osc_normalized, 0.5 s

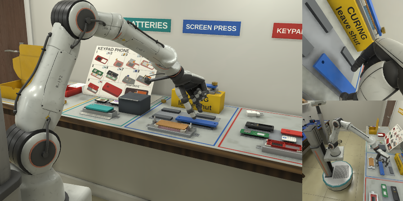R 653 -377 62, -8 -46 -89, 98 -21 2, 39, tips 21 24 176, 21 109 178, 9 62 105, -14 57 93, -30 55 84. Base. Camera -551 -468 463, 93 22 -29, 24 -97 2

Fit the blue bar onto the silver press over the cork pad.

[0.002, 0.003, -0.150, 0.000, 0.000, 0.000, 0.52, 0.003, 0.025, -0.003, 0.003, -0.028, -0.003, 0.000, 0.000, 0.000, 0.000, 0.000, 0.000, 0.000, 0.000, 0.000, 0.000, 0.000, 0.000]
